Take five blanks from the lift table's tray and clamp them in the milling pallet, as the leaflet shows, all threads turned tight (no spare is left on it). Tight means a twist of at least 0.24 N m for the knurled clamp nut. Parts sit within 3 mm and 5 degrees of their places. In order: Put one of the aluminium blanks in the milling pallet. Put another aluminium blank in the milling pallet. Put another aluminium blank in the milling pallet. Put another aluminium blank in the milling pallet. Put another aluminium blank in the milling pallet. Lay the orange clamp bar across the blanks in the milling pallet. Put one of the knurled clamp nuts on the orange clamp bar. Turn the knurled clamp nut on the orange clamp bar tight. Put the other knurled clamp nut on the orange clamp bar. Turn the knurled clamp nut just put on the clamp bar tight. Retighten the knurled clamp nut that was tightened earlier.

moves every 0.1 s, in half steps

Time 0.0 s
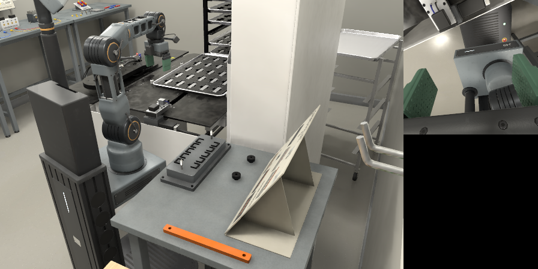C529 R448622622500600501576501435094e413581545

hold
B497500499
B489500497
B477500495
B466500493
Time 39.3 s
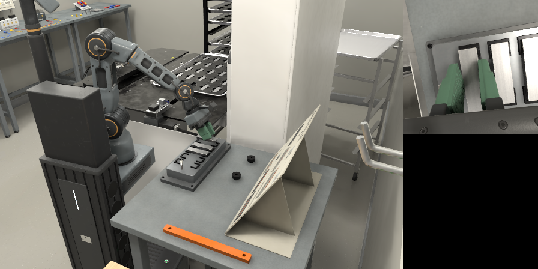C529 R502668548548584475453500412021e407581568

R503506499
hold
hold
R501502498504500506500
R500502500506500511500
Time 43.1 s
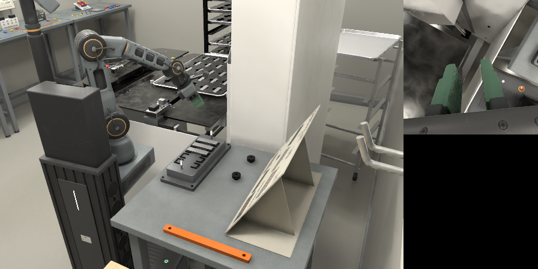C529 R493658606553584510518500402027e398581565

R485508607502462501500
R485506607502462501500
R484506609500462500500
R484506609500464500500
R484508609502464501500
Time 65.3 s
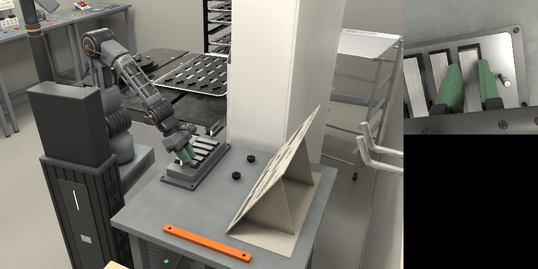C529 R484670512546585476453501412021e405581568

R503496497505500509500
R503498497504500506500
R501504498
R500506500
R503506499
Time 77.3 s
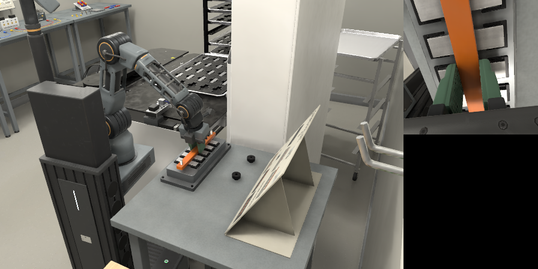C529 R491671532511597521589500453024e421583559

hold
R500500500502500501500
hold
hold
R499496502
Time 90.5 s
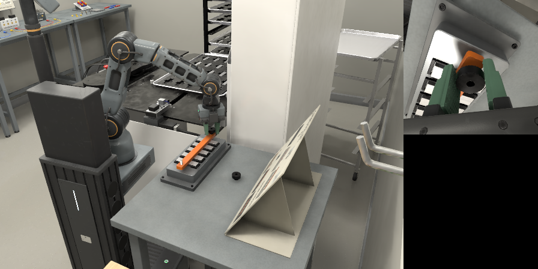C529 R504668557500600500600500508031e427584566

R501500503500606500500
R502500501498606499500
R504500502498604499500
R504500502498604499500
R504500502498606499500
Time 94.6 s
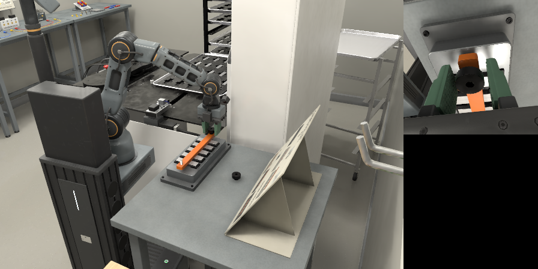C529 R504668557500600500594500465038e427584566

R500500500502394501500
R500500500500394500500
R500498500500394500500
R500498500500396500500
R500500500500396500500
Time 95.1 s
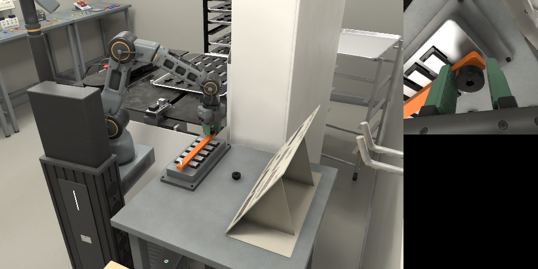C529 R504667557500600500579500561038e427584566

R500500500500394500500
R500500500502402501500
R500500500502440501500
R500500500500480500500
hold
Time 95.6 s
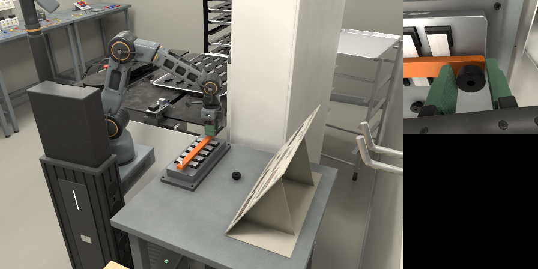C529 R504667557500600500533500594038e427584566

R500500500500500500482
hold
hold
hold
R500500500
hold
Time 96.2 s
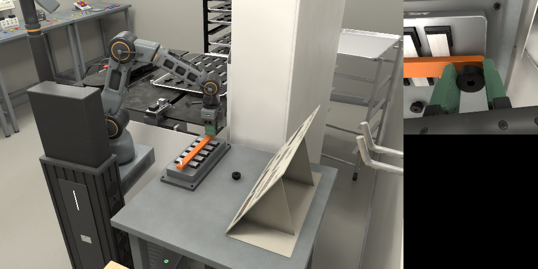C529 R504667557500600500533500594031e427584566

R500500500500508500500
R500500500500546500500
R500500500500586500500
R500500500498602499500
R500500500498604499500
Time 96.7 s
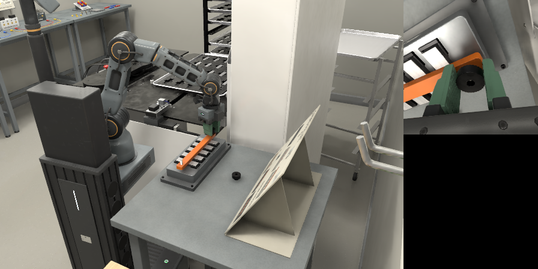C529 R504668557500600500577500564030e427584566

R502500501498604499500
R502500501498604499500
R502500501498606499500
R502500501498606499500
R502500501498604499500
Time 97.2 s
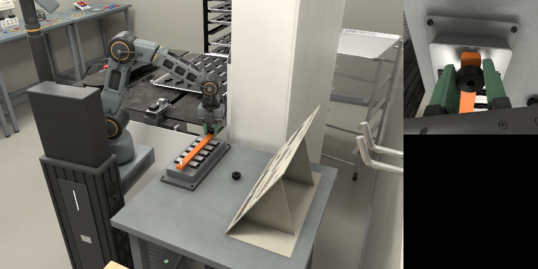C529 R504668557500600501595500468030e427584566

R504500502498604499500
R504500502498606499500
R504500502498606499500
R504500502498606499500
R504500500498604499500
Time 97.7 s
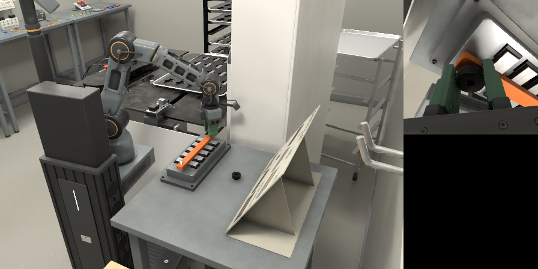C529 R504668557500600501523501403030e427584566

R504500500498604499500
R504500500498604499500
R504500500497606501500
R504500500497606501500
R505500498498604499500
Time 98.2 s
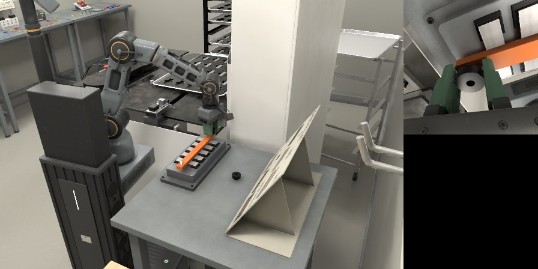C529 R504668558500600501430501429030e427584566

R503498497498604499500
R503498497497606501500
R503498497497598501500
R503498497497560501500
hold
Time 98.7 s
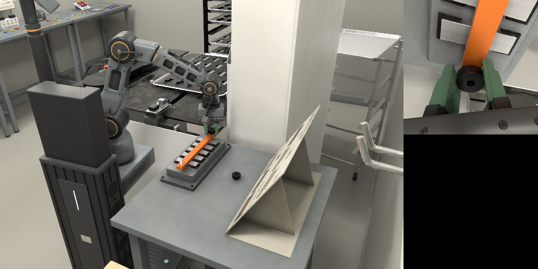C529 R504668558500600501400500507030e427584566

hold
hold
R502498496500500500510
R502498496500500500508
hold
R502498496497498501500
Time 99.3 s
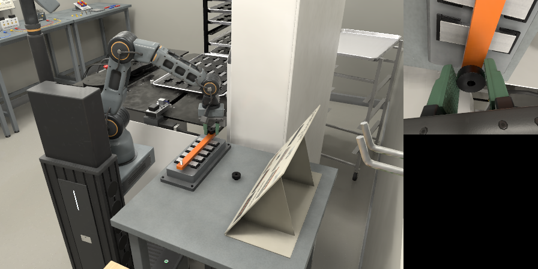C529 R504667557501600501400500509038e427584566

R500500500
hold
R500500500500476500500
R500500500502432501500
R500500500502404501500
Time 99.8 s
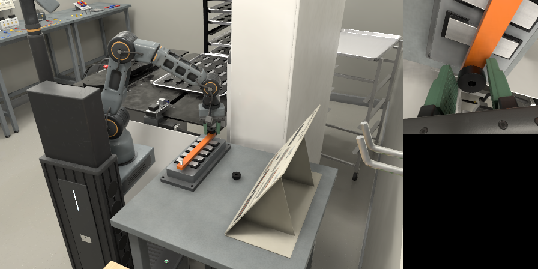C529 R504667557500600500401500484038e427584566

R500500500500396500500
R500500500500394500500
R500500500500394500500
R500500500500396500500
R500500500500396500500
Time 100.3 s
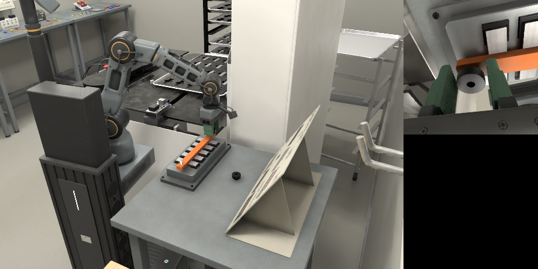C529 R504668557500600500461500408038e427584566

R500500500502396501500
R500500500502394501500
R500500500500394500500
R500500500500396500500
R500500500500396500500
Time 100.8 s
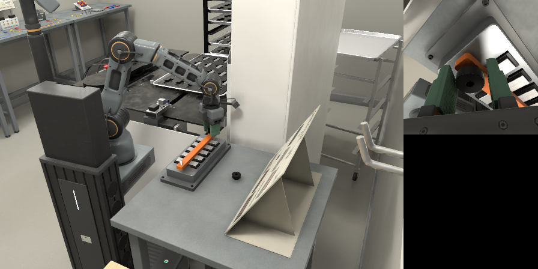C529 R504668557500600500558500418038e427584566

R500500500500396500500
R500500500500394500500
R500500500500394500500
R500500500500396500500
R500500500500396500500
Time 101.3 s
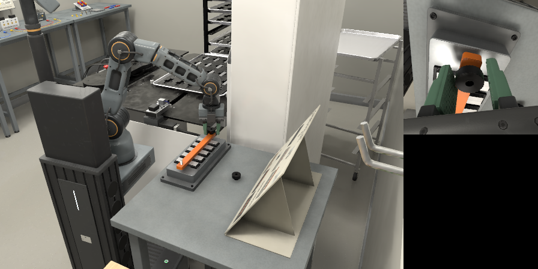C529 R504668557500600500600500505038e427584566

R500500500500394500500
R500500500500394500500
R499500502500396500500
R500500500500396500500
R500500500500418500500
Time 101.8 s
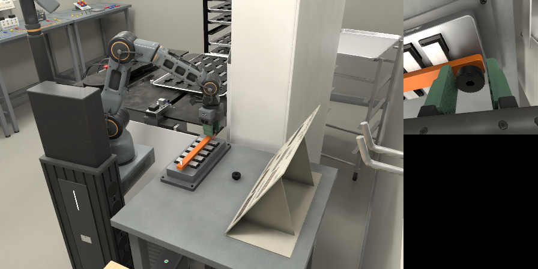C529 R504668557500600500548500588038e427584566

R500498500500462500500
hold
R500500500
R500500500500500500482
R500500500
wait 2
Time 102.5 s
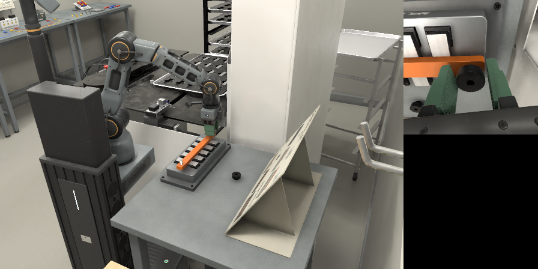C529 R504667557500600500533500595038e427584566

hold
hold
R500500500500524500500
R500500500500568500500
R500500500500596500500
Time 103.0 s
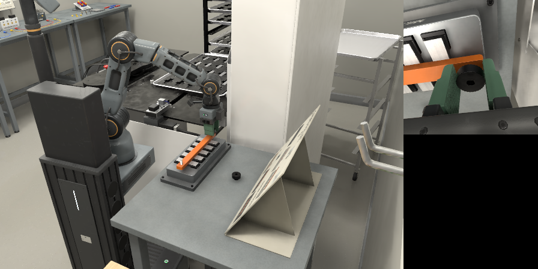C529 R504667557500600500555500584031e427584566

R500500500500604500500
R500500500500606500500
R502500501500606500500
R502500501500604500500
R502500501500604500500
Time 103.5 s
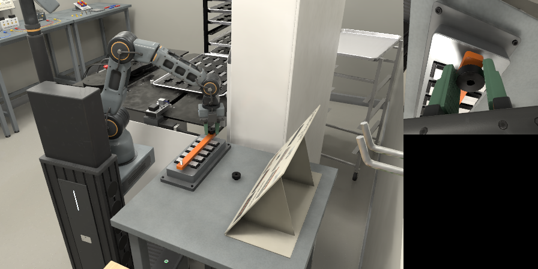C529 R504668557500600500600500499031e427584566

R502500501500606500500
R502500501498606499500
R504500502498604499500
R504500502498604499500
R504500502498606499500
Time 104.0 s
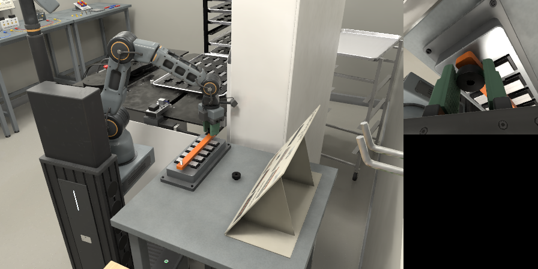C529 R504668557500600500552500415031e427584566

R504500500498606499500
R504500500498604499500
R504500500498604499500
R504500500498606499500
R504500500498606499500
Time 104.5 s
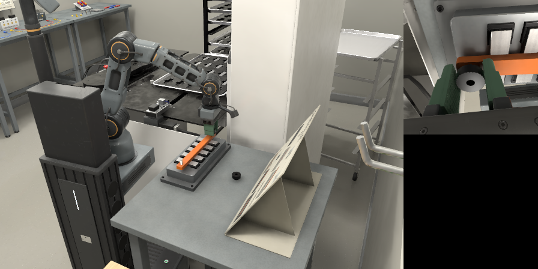C529 R504668558500600501455501411031e427584566

R504500500498604499500
R503500497497604501500
R503500497497606501500
R503498497497606501500
R503498497497582501500
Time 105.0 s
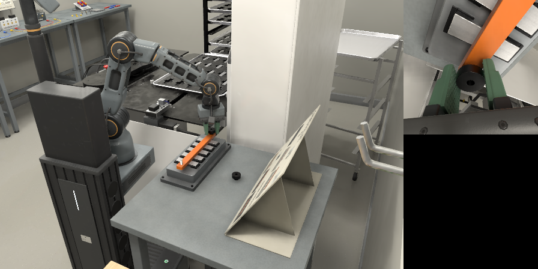C529 R504668558500600501400501491031e427584566

R503498497497538501500
hold
hold
R501498498499498502510
R501498498499498502507
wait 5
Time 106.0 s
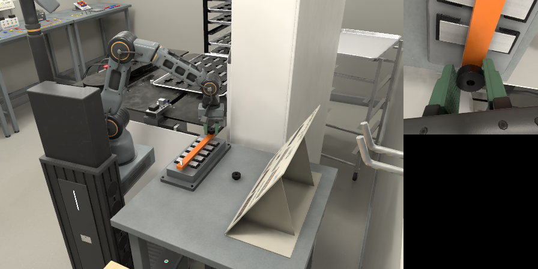C529 R504668558500600501400500508031e427584566

hold
hold
hold
R500500500500492500500
R500500500500454500500
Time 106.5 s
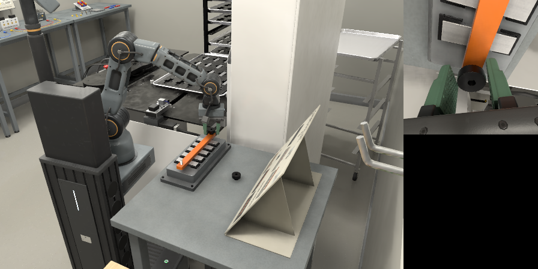C529 R504667557500600500400500501038e427584566

R500500500500416500500
R500500500500398500500
R500500500500396500500
R500500500500396500500
R500500500500394500500
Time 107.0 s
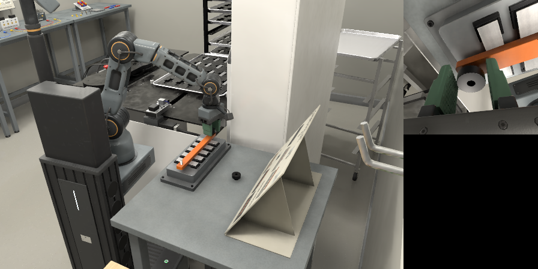C529 R504667557500600500443500418038e427584566

R500500500502394501500
R500500500502396501500
R500500500500396500500
R500500500500394500500
R500500500500394500500
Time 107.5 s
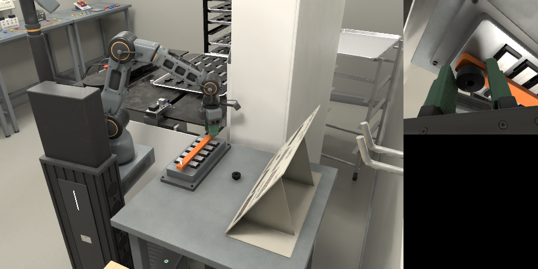C529 R504667557500600500540500408038e427584566

R500500500500394500500
R500500500500396500500
R500500500500396500500
R500500500500394500500
R500500500500394500500
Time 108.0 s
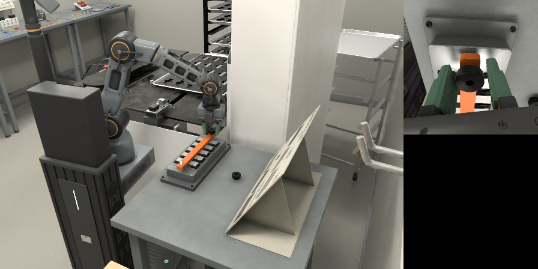C529 R504668557500600500599500486038e427584566

R500500500500396500500
R500500500500396500500
R500500500500394500500
R500500500500394500500
R500500500500396500500
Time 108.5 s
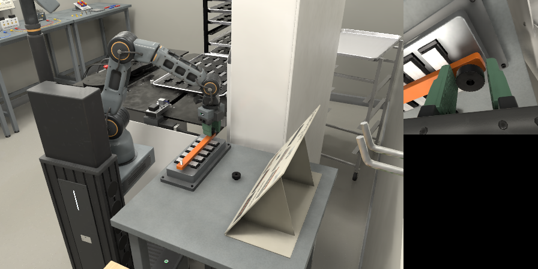C529 R504668557500600500565500576038e427584566

R500500500500402500500
R500500500500440500500
R500500500500480500500
hold
R500500500500500500482
hold
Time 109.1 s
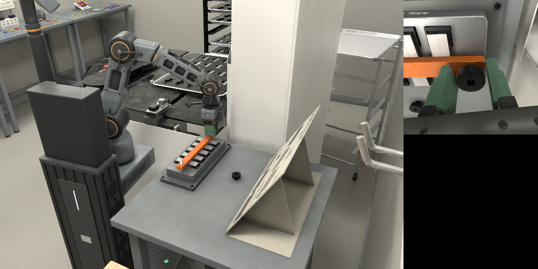C529 R504668557501600500532500595038e427584566

hold
hold
hold
hold
R500500500500508500500
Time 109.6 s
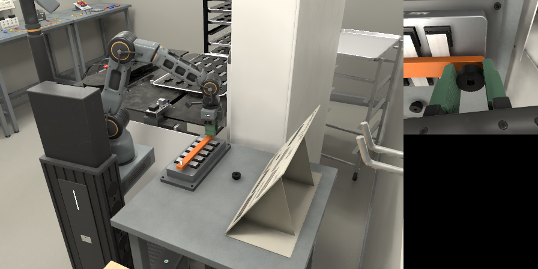C529 R504668557501600500533500594031e427584566

R500500500500546500500
R500500500500586500500
R500500500500602500500
R500498500500604500500
R502498501500604500500
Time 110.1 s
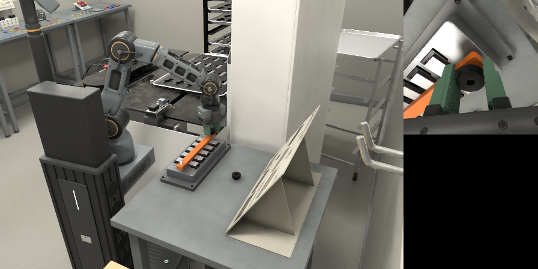C529 R504668557500600500592500539030e427584566

R502498501500606500500
R502498501500606500500
R502498501500606500500
R502498501500604500500
R504498502500604500500
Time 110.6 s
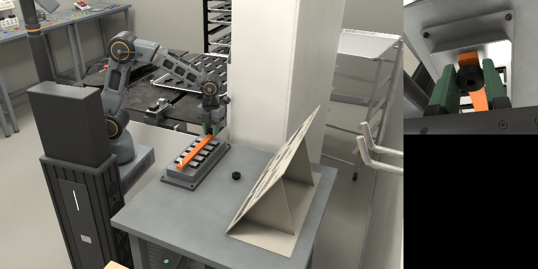C529 R504668557500600500582500442030e427584566

R504498502498606499500
R504498502498606499500
R504498502500604500500
R504498500498604499500
R504498500498606499500
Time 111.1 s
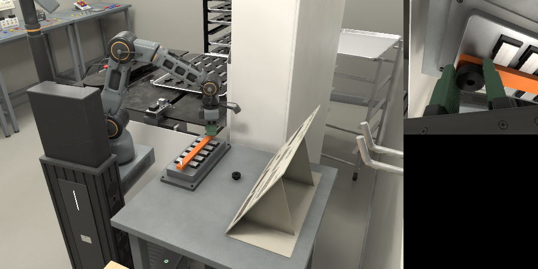C529 R504668557500600500494500400030e427584566

R504498500498606499500
R504498500498604499500
R504498500498604499500
R505498498498606499500
R503498497498606499500
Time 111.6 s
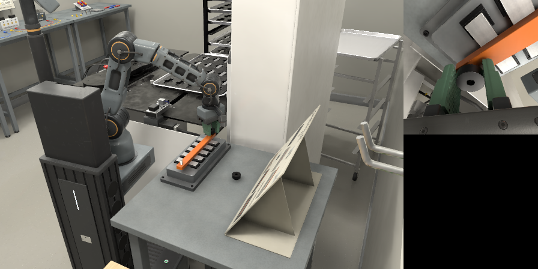C529 R504668558500600501412501452030e427584566

R503498497497606501500
R503498497497598501500
R503498497497560501500
hold
hold
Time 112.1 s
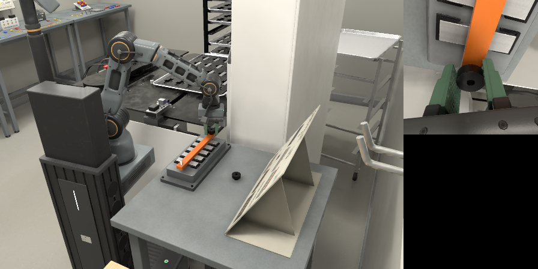C529 R504668558500600501400500508030e427584566

hold
R502498496497500501510
hold
hold
hold
hold
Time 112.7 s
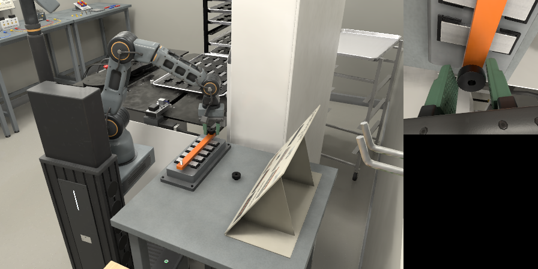C529 R504668557500600500400500508040e427584566

hold
R499490502
R499472502
R486462512500488500507
R465462531500468500500
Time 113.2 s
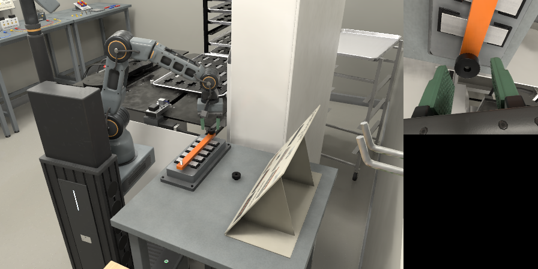C529 R502662559500600500400500501047e424583566

R465474522500450500503
R484496487502438501500
R511514448501432503500
R530520424500434500500
R537522413500438500500
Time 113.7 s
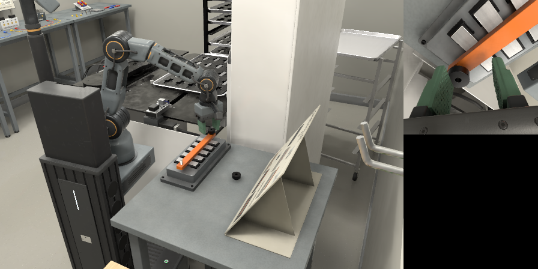C529 R503662549500600500417500444051e423583565

R541524409500438500500
R543524410500438500500
R543524410500438500500
R541524409500438500500
R541524409500438500500
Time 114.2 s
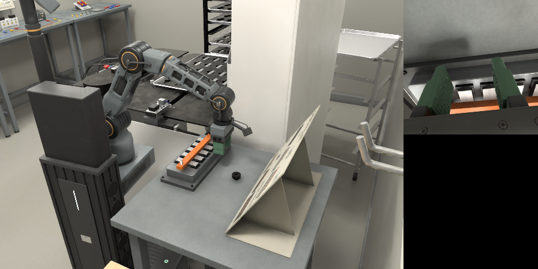C529 R514669524499600501463501407051e439590555

R542524411498438499500
R540522417499442497500
R532518431501452498500
R523514451500466500500
R514508471498480499500
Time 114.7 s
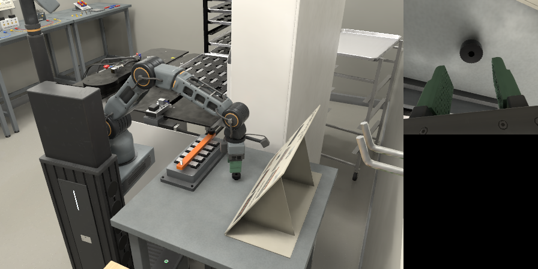C529 R523674505500600501507501400051e451600544

hold
R501500498
hold
hold
R505514504500500500493
R508530506500500500491
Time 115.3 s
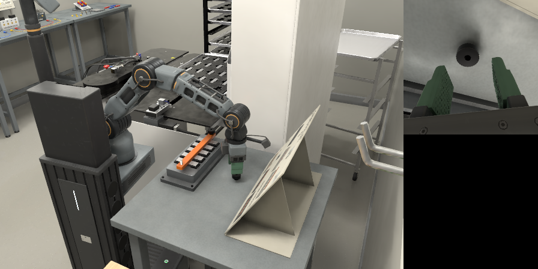C529 R523675505500600500508500400051e452602543

R507538505
R503538503
R501532503
R499526502500500500477
R500516500
